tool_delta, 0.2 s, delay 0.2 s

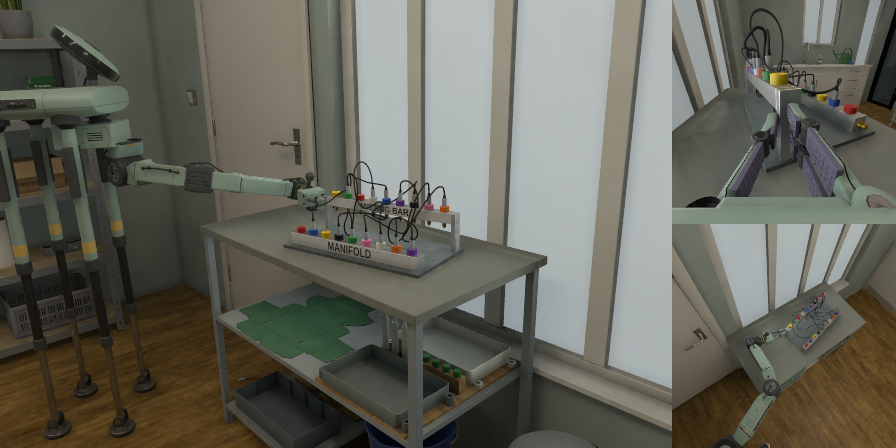R -48 432 1744, 47 4 -88, -88 1 -47, 14. Base. Camera 1313, -1 27 96, 100 4 0

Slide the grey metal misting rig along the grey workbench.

R507509538498499500498 B500500500
